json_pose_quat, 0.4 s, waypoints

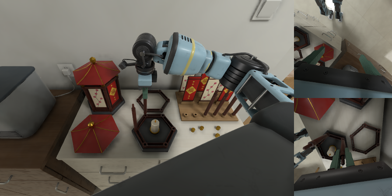R 486 -180 186, 0 1 -100, 92 -38 0, 15. L 270 226 371, 0 0 -100, 0 100 0, 110. Base. Head -23 46. Camera 110 -31 578, 64 -27 -72, -39 -92 0
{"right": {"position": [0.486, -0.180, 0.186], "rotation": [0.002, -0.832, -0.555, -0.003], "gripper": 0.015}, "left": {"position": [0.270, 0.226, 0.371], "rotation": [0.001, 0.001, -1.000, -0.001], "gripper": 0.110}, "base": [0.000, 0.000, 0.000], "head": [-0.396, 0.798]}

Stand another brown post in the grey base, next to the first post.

{"right": {"position": [0.485, -0.181, 0.180], "rotation": [0.002, -0.832, -0.555, 0.000], "gripper": 0.005}, "left": {"position": [0.270, 0.226, 0.372], "rotation": [0.000, 0.001, -1.000, 0.000]}, "head": [-0.394, 0.797]}
